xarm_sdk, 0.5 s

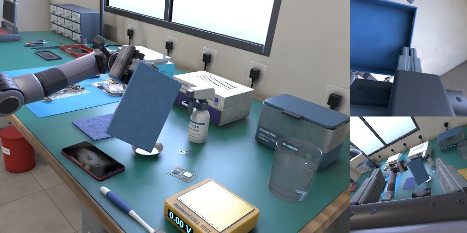R 363 65 463, 37 91 -18, 83 -41 -39, 94. L 441 526 194, 75 -65 14, 30 52 80, 2. Camera 522 -239 416, -1 91 -41, 99 5 9
right.set_servo_cartesian([363.1, 64.9, 462.6, -114.7, -64.8, 0.4])
right.set_gripper_position(850)
left.set_servo_cartesian([440.8, 526.4, 194.5, 80.4, 35.5, 43.5])
left.set_gripper_position(18)

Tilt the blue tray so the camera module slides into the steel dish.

right.set_servo_cartesian([363.0, 64.8, 462.7, -114.6, -64.8, 0.4])
left.set_servo_cartesian([432.0, 544.9, 183.8, 72.4, 37.7, 39.2])
left.set_gripper_position(1)
